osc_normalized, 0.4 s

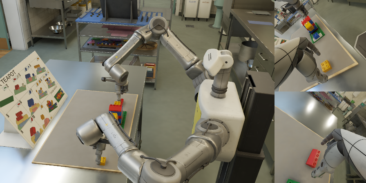R 554 -228 905, 1 0 -100, 4 -100 0, 63, tips 10 -3 134, 16 105 136, 6 47 80, -10 43 71. L 518 249 905, 0 -1 -100, -10 99 -1, 47, tips 12 -8 133, 17 -94 135, 7 -47 80, -11 -44 71. Base. Camera 242 1046 1702, 14 -85 -50, -98 -18 3

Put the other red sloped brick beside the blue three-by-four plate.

[-0.001, -0.010, -0.004, 0.000, 0.000, 0.000, -0.20, 0.000, 0.000, 0.000, 0.000, 0.000, 0.000, 0.000, 0.000, 0.000, 0.000, 0.000, 0.000, 0.000, -0.009, 0.000, 0.000, 0.000, 0.000, 0.10, 0.000, 0.000, 0.000, 0.000, 0.000, 0.000, 0.000, 0.000, 0.000, 0.000, 0.000, 0.000, 0.000, 0.000, 0.000]
